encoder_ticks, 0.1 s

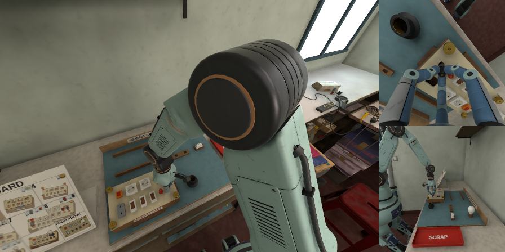R joints -25 19 123 -7 30 -79, 343 167 106, 0 0 -100, -33 95 0, 11, tips 0 -13 146, 12 7 146, -12 7 146. Torso joints 260. Base. Camera 50 180 732, 67 -26 -70, -36 -93 0
1768,2268,3451,1967,2386,1155,11,0,-13,146,12,7,146,-12,7,146,260,0,0,2048

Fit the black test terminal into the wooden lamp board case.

1776,2271,3450,1985,2382,1080,0,0,1,139,-5,-4,135,6,-2,135,260,0,0,2048
